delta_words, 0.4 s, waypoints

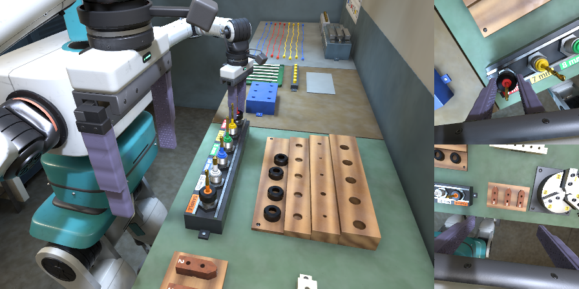R -97 253 313, 0 100 0, -25 0 -97, 128. L 54 481 883, 0 100 -1, -53 0 -85, 41. Base. Camera 581, -1 57 82, 100 2 0

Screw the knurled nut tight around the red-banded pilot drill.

R right 0 L down 1 tipaway 0 open 18
